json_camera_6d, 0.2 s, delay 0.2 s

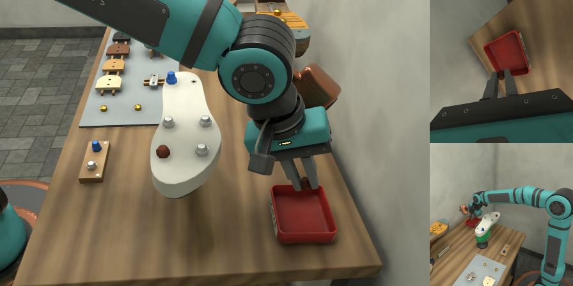R 140 58 560, 40 70 59, -90 17 40, 15. Camera 1263, 1 -75 -66
{"arm": {"position": [0.140, 0.058, 0.560], "rotation": [-0.176, 0.692, -0.700, -0.900, 0.175, 0.398], "gripper": 0.015}}

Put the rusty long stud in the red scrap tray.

{"arm": {"position": [0.138, 0.087, 0.585], "rotation": [-0.176, 0.692, -0.700, -0.901, 0.174, 0.398], "gripper": 0.000}}
